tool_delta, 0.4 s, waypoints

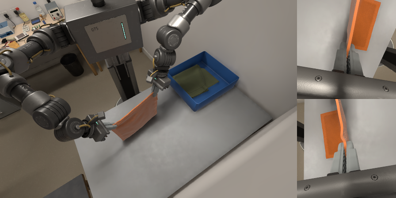R -222 632 257, 44 82 37, 65 0 -76, 3. L -30 631 424, -27 93 -23, -65 0 76, 3. Camera 996, -8 85 53, 100 9 0

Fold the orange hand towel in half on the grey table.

R483530523499501500497 L490469528500500500497
